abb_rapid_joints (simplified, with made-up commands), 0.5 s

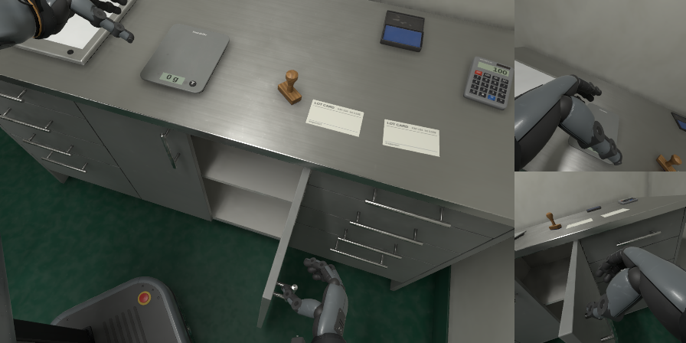R joints 47 75 -82 96 1 22 125, 556 -148 864, -18 75 -63, 96 26 4, 49, tips 17 14 123, 27 79 125, 6 79 124, -15 79 121. L joints -34 72 59 143 -132 81 -57, 445 385 1136, 81 -15 -57, -20 -98 -2, 96, tips 17 13 122, 29 -106 124, 6 -107 125, -18 -107 121. Torso joints 629. Camera 409 -226 1546, 23 43 -87, 89 -45 2
T_ROB_R: MoveAbsJ [46.7,74.6,-82.0,96.4,1.2,21.9,125.0], v10, fine, tool0;
T_ROB_R: g_MoveTo 48.8;
T_ROB_R: Set_thumb [17.0,14.0,123.3];
T_ROB_R: Set_index [26.5,79.3,124.6];
T_ROB_R: Set_middle [5.6,79.3,124.4];
T_ROB_R: Set_ring [-15.5,79.3,121.2];
T_ROB_L: MoveAbsJ [-33.7,72.0,58.6,142.7,-132.2,81.4,-57.3], v10, fine, tool0;
T_ROB_L: g_MoveTo 96.0;
T_ROB_L: Set_thumb [16.8,12.6,122.0];
T_ROB_L: Set_index [29.1,-105.9,123.5];
T_ROB_L: Set_middle [5.6,-106.9,124.6];
T_ROB_L: Set_ring [-18.0,-107.0,121.0];
Set_torso [628.7];

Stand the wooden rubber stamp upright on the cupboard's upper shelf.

T_ROB_R: MoveAbsJ [20.9,73.8,-53.4,114.4,6.7,-6.0,122.9], v300, fine, tool0;
T_ROB_R: g_MoveTo 48.3;
T_ROB_R: Set_thumb [16.2,14.1,123.3];
T_ROB_R: Set_index [26.5,79.2,124.7];
T_ROB_R: Set_middle [5.6,79.4,124.2];
T_ROB_R: Set_ring [-15.2,79.3,121.2];
T_ROB_L: MoveAbsJ [-33.7,72.1,58.6,142.7,-132.2,81.4,-57.3], v10, fine, tool0;
